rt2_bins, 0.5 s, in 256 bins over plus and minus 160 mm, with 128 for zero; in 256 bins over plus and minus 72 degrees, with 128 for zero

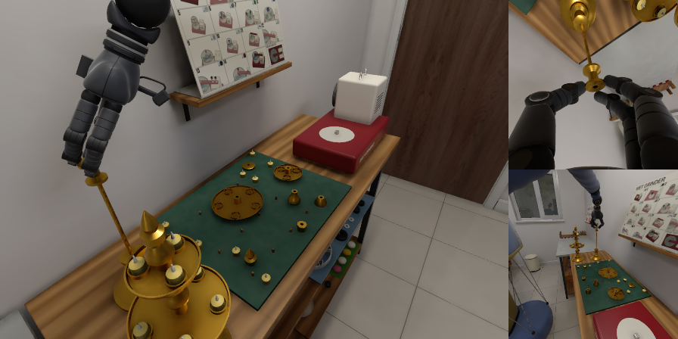R 880 17 1141, 23 53 -82, -74 65 21, 20, tips 0 -23 176, 15 27 178, -15 12 175. Base. Camera 421 186 1373, 47 -67 -57, -84 -55 -5

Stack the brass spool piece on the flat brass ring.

0 128 128 50 128 128 128 246 128 128 128 128 128 128 128 128 128 128 128 128
